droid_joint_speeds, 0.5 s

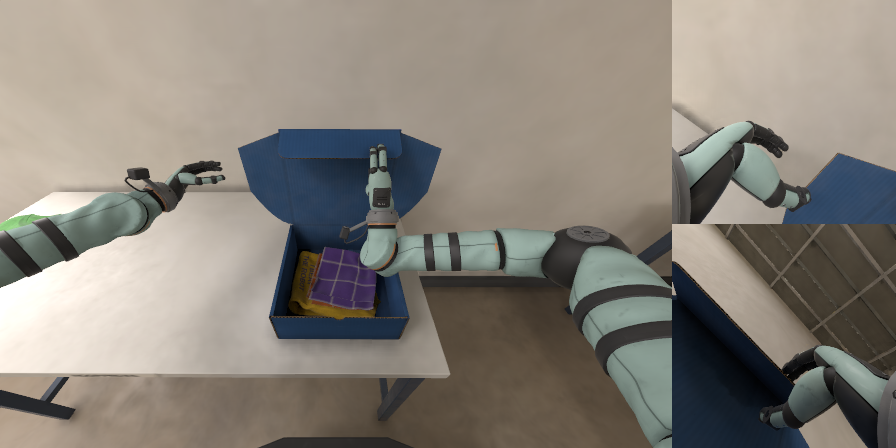R joints 81 43 -89 99 -20 -116 153, 601 -80 358, 99 1 16, -16 0 99, 41, tips 13 11 105, 18 65 105, 4 66 105. L joints 57 81 -56 97 130 8 41, 635 287 313, 47 -88 -9, -88 -48 0, 52, tips 13 -7 104, 17 -72 106, 4 -72 105. Torso joints 250. Base. Head 0 35. Camera 144 1 583, 74 0 -67, 0 -100 0

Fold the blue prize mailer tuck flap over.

[0.15, 0.19, 0.12, 0.44, 0.39, 0.07, -0.31, 0.48, 0.000, 0.000, 0.000, 0.000, 0.005, 0.000, -0.001, 0.005, 0.000, 0.00, 0.00, 0.00, 0.00, 0.00, 0.00, 0.00, 0.35, 0.000, 0.000, 0.000, 0.000, 0.000, 0.000, 0.000, 0.000, 0.000, 0.000, 0.000, 0.000, 0.000, 0.00, 0.00]
